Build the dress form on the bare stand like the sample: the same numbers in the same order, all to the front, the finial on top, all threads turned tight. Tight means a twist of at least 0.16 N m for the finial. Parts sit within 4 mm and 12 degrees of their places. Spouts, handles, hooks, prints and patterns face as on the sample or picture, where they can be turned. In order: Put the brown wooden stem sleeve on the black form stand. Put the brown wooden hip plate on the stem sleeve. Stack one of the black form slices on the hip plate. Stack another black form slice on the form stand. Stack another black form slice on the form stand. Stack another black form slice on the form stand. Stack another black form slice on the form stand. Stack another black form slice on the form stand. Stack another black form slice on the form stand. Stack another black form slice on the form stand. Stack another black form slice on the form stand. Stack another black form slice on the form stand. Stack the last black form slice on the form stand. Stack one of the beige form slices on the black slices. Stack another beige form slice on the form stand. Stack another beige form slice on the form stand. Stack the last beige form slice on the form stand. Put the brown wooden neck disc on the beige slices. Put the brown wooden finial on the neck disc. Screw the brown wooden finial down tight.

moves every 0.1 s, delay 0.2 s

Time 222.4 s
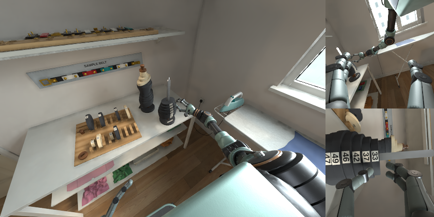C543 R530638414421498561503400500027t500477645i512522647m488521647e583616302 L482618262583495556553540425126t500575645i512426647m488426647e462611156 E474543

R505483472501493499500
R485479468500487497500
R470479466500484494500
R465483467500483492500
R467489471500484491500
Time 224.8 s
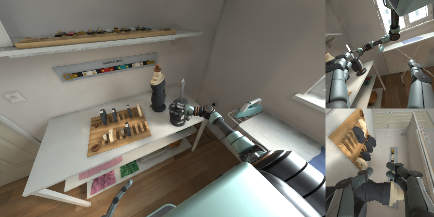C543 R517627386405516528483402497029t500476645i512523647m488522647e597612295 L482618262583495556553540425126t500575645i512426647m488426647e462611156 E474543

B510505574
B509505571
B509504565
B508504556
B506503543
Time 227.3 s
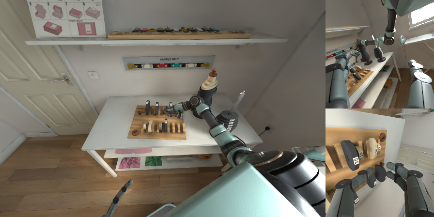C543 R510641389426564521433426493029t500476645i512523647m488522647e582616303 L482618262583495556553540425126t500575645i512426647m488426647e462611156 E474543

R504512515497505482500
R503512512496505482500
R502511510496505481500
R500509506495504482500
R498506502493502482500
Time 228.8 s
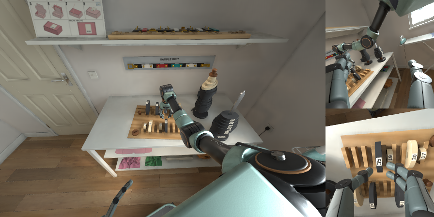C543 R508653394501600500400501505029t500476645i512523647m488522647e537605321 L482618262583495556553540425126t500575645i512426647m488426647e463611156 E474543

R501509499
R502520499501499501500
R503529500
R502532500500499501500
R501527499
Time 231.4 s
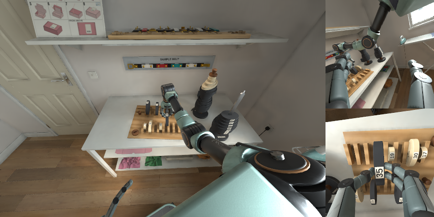C543 R511649396501600504400501500016t500483644i512516646m488516646e538606320 L482618262583495556553540425126t500575645i512426647m488426647e463611156 E474543

R527470511514489494500
R527470510515490493500
R526471508514490492500
R526471507514490492500
R524472504514490491500
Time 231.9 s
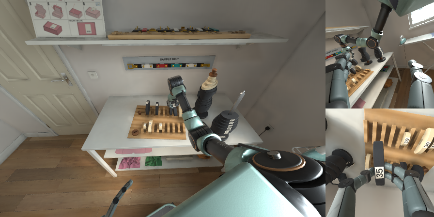C543 R525631403508595530402513483016t500483644i512516646m488516646e546609319 L482618262583495556553540425126t500575645i512426647m488426647e462611155 E474543

R524473502514491490500
R523472501513491489500
R521472500512491489500
R520472499513491488500
R519473498513492488500
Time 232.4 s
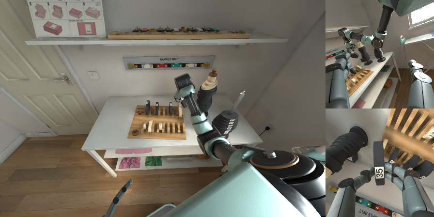C543 R538616406516583554411535472016t500483644i512516646m488516646e556613316 L482618262583495556553540425126t500575645i512426647m488426647e462611156 E474543

R517472496512492488500
R516471495512492487500
R515472494512492487500
R513473493511492486500
R511473492511493486500
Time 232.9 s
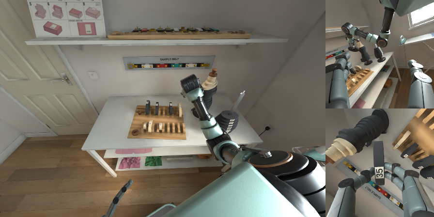C543 R547602405522564574426560470016t500483644i512516646m488516646e567615312 L482618262583495556553540425126t500575645i512426647m488426647e462611156 E474543

R509473492511493486500
R508474491511493486500
R506475491511493486500
R504475491511493486500
R503476491510493485500
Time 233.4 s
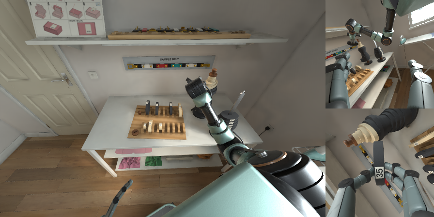C543 R552589402525544586446580475016t500483644i512516646m488516646e578615307 L482618262583495556553540425126t500575645i512426647m488426647e462611156 E474543

R501477491510492485500
R499478491510492485500
R498481493510493486500
R497485495509493488500
R497489497507495490500
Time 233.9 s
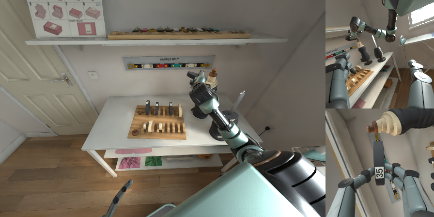C543 R553576398520518596475596487016t500483644i512516646m488516646e590612303 L482618262583495556553540425126t500575645i512426647m488426647e462611156 E474543

R498493498505496493500
R498496498
R499498498501499499500
hold
hold
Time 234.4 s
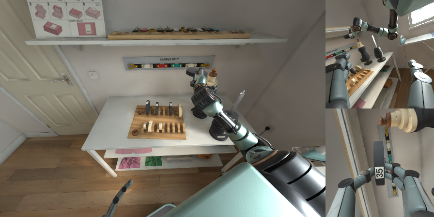C543 R552572397515507599488599494016t500483644i512516646m488516646e598608300 L482618262583495556553540425126t500575645i512426647m488426647e462611156 E474543

hold
B496496501
B489490503
B481483504
B473477506
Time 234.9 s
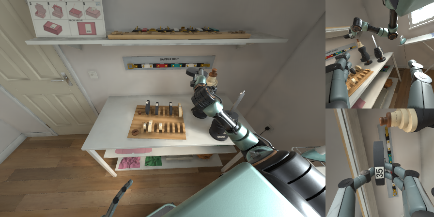C543 R552572397515507599489599494016t500483644i512516646m488516646e599608299 L482618262583494556553539425126t500575645i512426647m488426647e463611156 E474543

B466471507
R504499498 B460466509
B456461510
B451457511
B449455512
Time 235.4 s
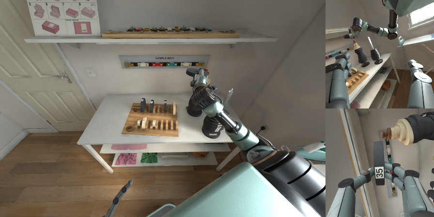C543 R552572397515507599489599495016t500483644i512516646m488516646e597607301 L482618262583495556553540425126t500575645i512426647m488426647e459611157 E474543

B448454512
B449454512
B450455511
B452457511
B455461510
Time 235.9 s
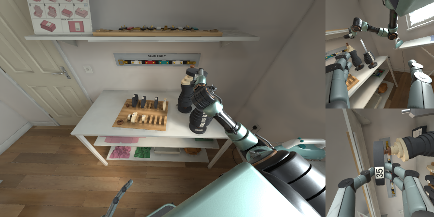C543 R552572397515507599489599495016t500483644i512516646m488516646e595608301 L482618262583495556553540425126t500575645i512426647m488426647e458611158 E474543

B460465509
B465470508
B472476506
B479481505
B487488503
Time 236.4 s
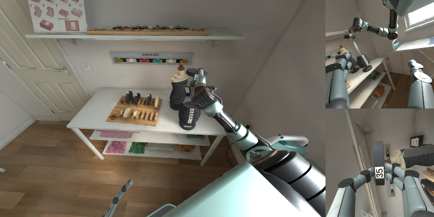C543 R551572397515507599488599495016t500483644i512516646m488516646e595608301 L482618262583495556553540425126t500575645i512426647m488426647e459611157 E474543

B494495502
hold
hold
hold
hold
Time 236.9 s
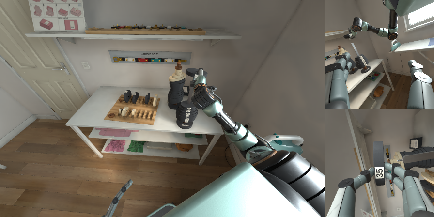C543 R552572397515507599489599495016t500483644i512516646m488516646e598608300 L482618262583495556553540425126t500575645i512426647m488426647e462611156 E474543

hold
hold
hold
hold
R498498499501499498500t500526487i500478490m500478490
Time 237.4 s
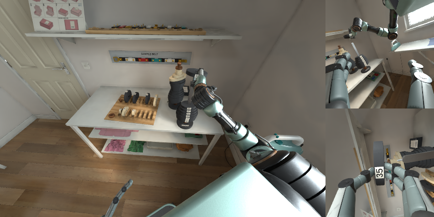C543 R552572397515507599489599495016t500483644i512516646m488516646e598608300 L482618262583495556553540425126t500575645i512426647m488426647e462611156 E474543

R498497500503497496500
R499498502504496494500
R500501505504496493500
R502504508503496494500
R503505508
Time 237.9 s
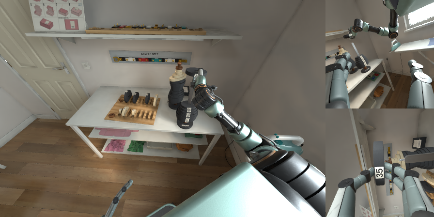C543 R551571398511502599495600498016t500483644i512516646m488515646e602606299 L482618262583495556553540425126t500575645i512426647m488426647e462611156 E474543

R502503505501499498500
hold
R500499499500500500500
hold
hold
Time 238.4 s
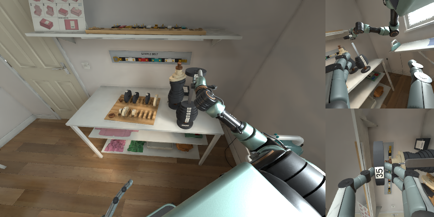C543 R552573402508500600500600500016t500483644i512516646m488515646e605603298 L482618262583495556553540425126t500575645i512426647m488426647e462611156 E474543

R499508499
R499518499499499500500
R499522499
R499518499
R500510499
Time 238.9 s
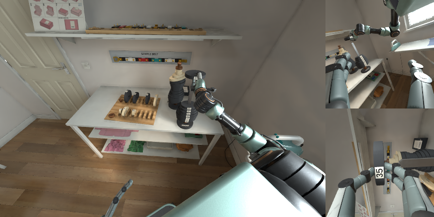C543 R552578402508501600500600499016t500483644i512516646m488515646e605604296 L482618262583495556553540425126t500575645i512426647m488426647e462611156 E474543

R500503499
hold
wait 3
R499498499
hold
R499498498
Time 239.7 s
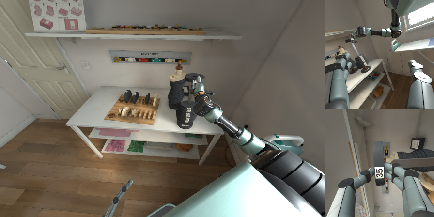C543 R552583402507501600500600499016t500483644i512516646m488515646e604607293 L482618262583495556553540425126t500575645i512426647m488426647e462611156 E474543

hold
hold
R500500499
R500503500501500500500
R500507499
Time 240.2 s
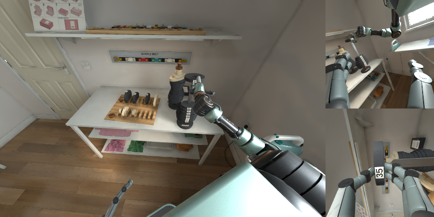C543 R552582402507501600500600499016t500483644i512516646m488515646e604607293 L482618262583495556553540425126t500575645i512426647m488426647e462611156 E474543

R499510499
R499511499
R500510499
R500508498
R500507499
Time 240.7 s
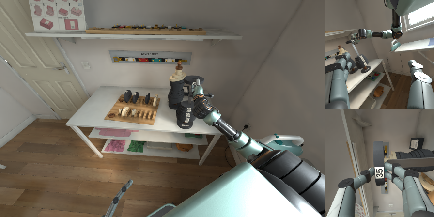C543 R552587402507500600500600500016t500483644i512516646m488515646e602610291 L482618262583495556553540425126t500575645i512426647m488426647e462611156 E474543

R499506499
R499506499
hold
hold
hold
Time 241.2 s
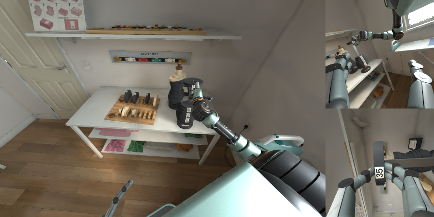C543 R552591402507500600500600500016t500483644i512516646m488515646e601612289 L482618262583495556553540425126t500575645i512426647m488426647e462611156 E474543

R500510499
R500522499
R499535499
R499542499
R499547498
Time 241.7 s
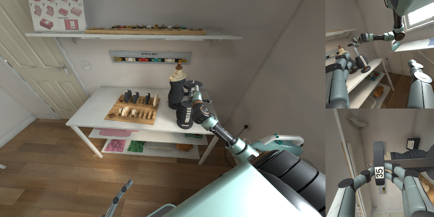C543 R552596402508500600500600500016t500483644i512516646m488515646e599614286 L482618262583495556553540425126t500575645i512426647m488426647e462611156 E474543

R500546498
R500542499
R500536499
R500524499
R500517499
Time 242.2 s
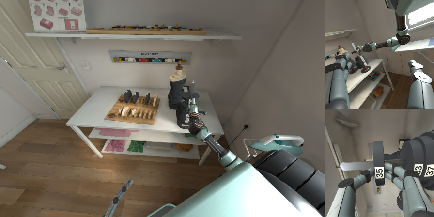C543 R552622402508500600500600500016t500483644i512516646m488515646e590624276 L482618262583495556553540425126t500575645i512426647m488426647e462611156 E474543

R500508499
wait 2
Rt500520491i500483493m500483492
Rt500507498i500494498m500494498
R499501496t500499500i500501500m500501500
R499504492t500498500i500502500m500502500
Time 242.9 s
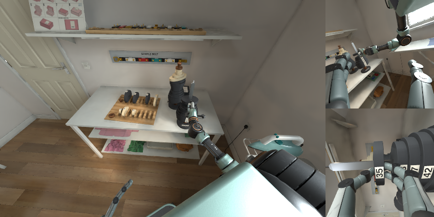C543 R552628402507500600500600500016t500483644i512516646m488515646e587626274 L482618262583495556553540425126t500575645i512426647m488426647e462611156 E474543

R499506490t500497500i500503500m500503500
R499506489i500503500m500503500
R499507491t500498500
R499508492t500500499
R499504487i500502500m500502500
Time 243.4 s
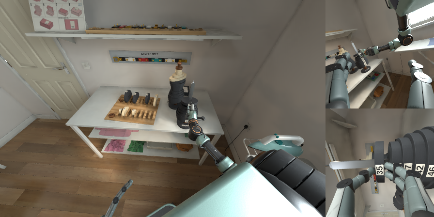C543 R552630399507500600500600500023t500479645i512519646m488519647e586626271 L482618262583495556553540425126t500575645i512426647m488426647e462611156 E474543

R499498479
R498492471500500501500t500499501
R498489468500502503500t500498501i500501500m500501500
R500487474500506507500m500501500
R502487483500509512500
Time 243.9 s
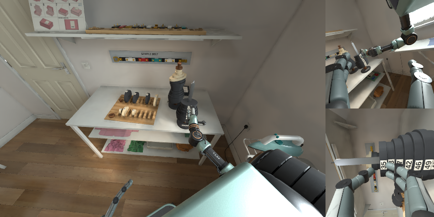C543 R552632390507500600499600500026t500479644i512521647m488521647e588626263 L482618262583495556553540425126t500575645i512426647m488426647e462611156 E474543

R502488491500511514500
R502492496500512515500t500499500
R502495498499511515500
R501497498498511515500
R500499499497510516500
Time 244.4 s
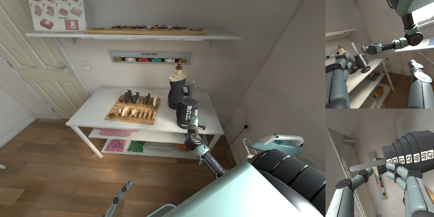C543 R553626381523504597479598501028t500477645i512522647m488522647e581629257 L482618262583495556553540425126t500575645i512426647m488426647e462611156 E474543

R499501499497510516500
R497503500497510516500
R495505501496509516500
R492507502495508516500
R490508503494508516500
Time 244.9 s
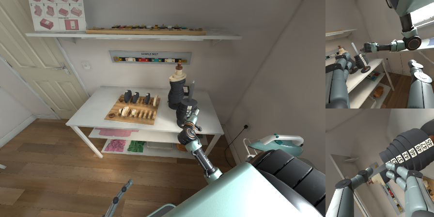C543 R553627381538518591452588503029t500476645i512522647m488522647e569632260 L482618262583495556553540425126t500575645i512426647m488426647e462611156 E474543

R488509503494507516500
R485510504493507516500
R482511504493507516500
R479511505492506517500
R477511506492505516500
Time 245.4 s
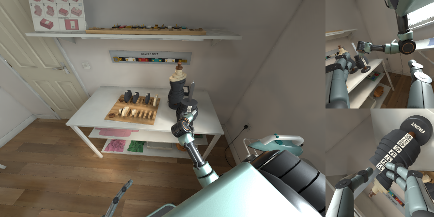C543 R548632382542538582429570503029t500476645i512522647m488522647e558634267 L482618262583495556553540425126t500575645i512426647m488426647e462611156 E474543

R475510507491505516500
R473510507490504515500
R471510508489504516500
R470510509489504515500
R470508509488503514500
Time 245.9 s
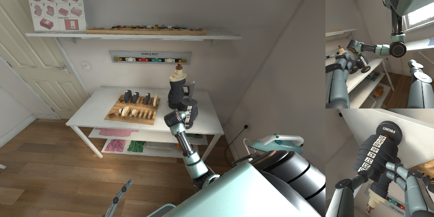C543 R535639386535562570412547502029t500476645i512522647m488522647e546632278 L482618262583495556553540425126t500575645i512426647m488426647e462611156 E474543

R472507509488503513500
R476506509489503512500
R483504507491502509500
R490502504494502506500
R495500502496501503500
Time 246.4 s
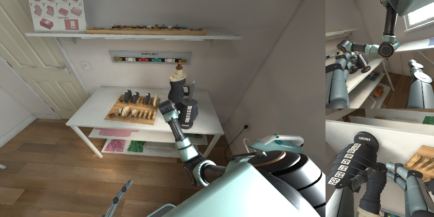C543 R519644391521582553403524501029t500476645i512522647m488522647e539626293 L482618262583495556553540425126t500575645i512426647m488426647e463611156 E474543

hold
hold
hold
hold
R501500499
hold
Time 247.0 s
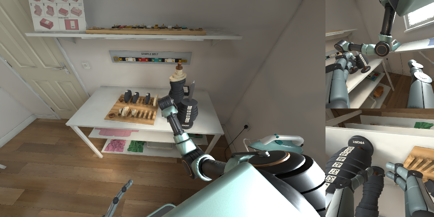C543 R516645392517586548402519501029t500476645i512522647m488522647e538624297 L482618262583495556553540425126t500575645i512426647m488426647e463611156 E474543

R501500499
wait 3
B503500501
B510498503
B520496506
B532494510
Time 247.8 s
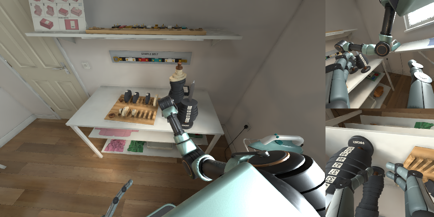C543 R516645392517586548402519501029t500476645i512522647m488522647e538624298 L482618262583495556553540425126t500575645i512426647m488426647e462611156 E474543

B542493514
B551491517
B557489519
B563488520
B566489521
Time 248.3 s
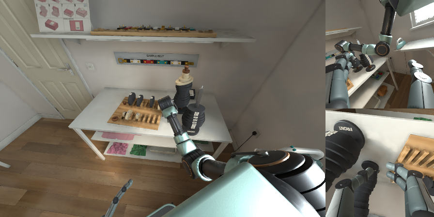C543 R516645392517586548402519501029t500476645i512522647m488522647e538624298 L482618262583495556553540425126t500575645i512426647m488426647e462611156 E474543

B566489521
B567489522
B564489521
B560489520
B554490518
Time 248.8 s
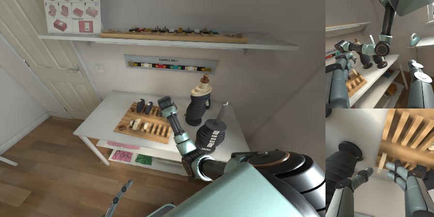C543 R516645392517586547402519501029t500476645i512522647m488522647e538624297 L482618262583495556553540425126t500575645i512426647m488426647e463611155 E474543

B547492516
B539493513
B529494509
B518496506
hold
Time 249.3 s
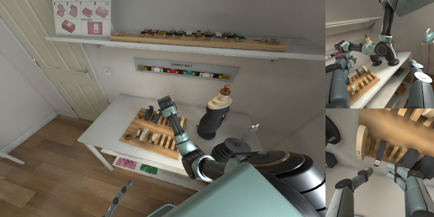C543 R516646391517586547402519501029t500476645i512522647m488522647e538624296 L482618261583495556553540425126t500575645i512426647m488426647e463611154 E474543

hold
hold
hold
hold
hold
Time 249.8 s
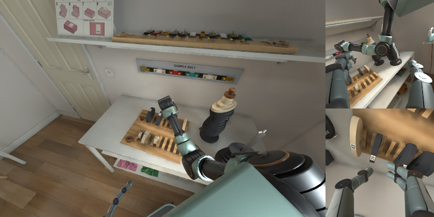C543 R516645392517586548402519501029t500476645i512522647m488522647e538624297 L482618262583494556553540425126t500575645i512426647m488426647e463611156 E474543

hold
hold
hold
hold
hold
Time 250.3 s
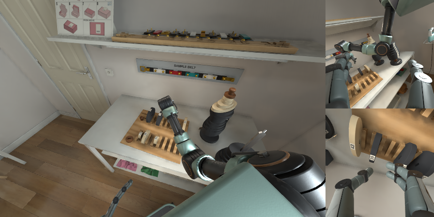C543 R516645392517586548402519501029t500476645i512522647m488522647e538624297 L482618262583495556553540425126t500575645i512426647m488426647e463611155 E474543

R496501502497501502500
R493502505493503505500
R492502508490504507500
R494503510488506508500
R500502512486508508500
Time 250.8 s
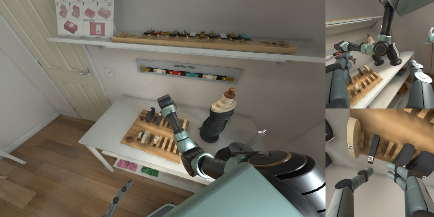C543 R515646393515589543401516502029t500476645i512522647m488522647e538622301 L482618262583495556553540425126t500575645i512426647m488426647e463611156 E474543

R507502512485510508500
R514502511486511507500
R520501511487512506500
R524500510488512506500
R526500508490512505500
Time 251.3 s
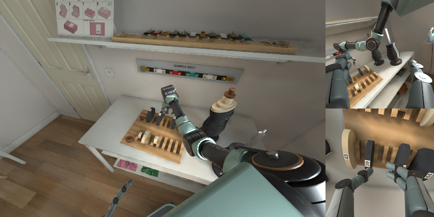C543 R516648398507598518401504515029t500476645i512522647m488522647e540611316 L482618262583495556553540425126t500575645i512426647m488426647e463611156 E474543

R524500505492510504500
R518500503495507503500
R509499501498504501500
hold
R500499498500500500500
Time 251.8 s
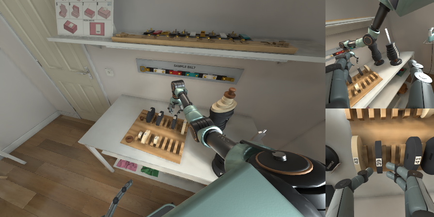C543 R527649402500600500406500533029t500476645i512522647m488522647e547601326 L482618262583495556553540425126t500575645i512426647m488426647e462611155 E474543

hold
hold
R500509500500499500500
R500520500500497500500
R499529500
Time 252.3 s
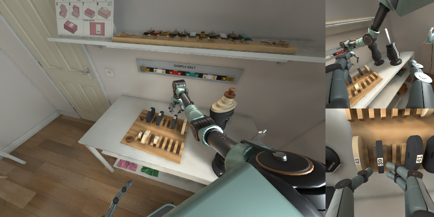C543 R528649402500600499406500535029t500476645i512522647m488522647e548601326 L482618262583495556553540425126t500575645i512426647m488426647e463611155 E474543

R499532499
R499528499500499500500
R500519499
R500509499
hold
